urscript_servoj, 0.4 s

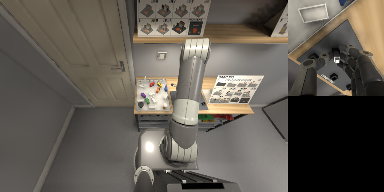R joints 7 46 -16 109 14 24 -3, 554 -206 58, 7 -11 -99, 78 -61 12, 16, tips 0 -20 176, 30 17 177, 0 19 178, -30 14 177. Torso joints 880. Base. Camera 10 156 897, 55 -1 -84, -1 -100 0
servoj([0.1232, 0.8115, -0.2793, 1.9092, 0.2372, 0.4171, -0.0608])
rq_move(228)
set_thumb([0.000, -0.020, 0.176])
set_index([0.030, 0.017, 0.177])
set_middle([0.000, 0.019, 0.178])
set_ring([-0.030, 0.014, 0.177])
set_torso([0.880])
set_base([0.000, 0.000, 0.0000])

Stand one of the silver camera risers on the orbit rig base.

servoj([0.1233, 0.8125, -0.2788, 1.9085, 0.2376, 0.4163, -0.0608])
rq_move(207)
set_thumb([0.000, -0.027, 0.176])
set_index([0.030, 0.025, 0.178])
set_middle([0.000, 0.025, 0.178])
set_ring([-0.030, 0.025, 0.178])
set_base([0.000, 0.000, -0.0001])
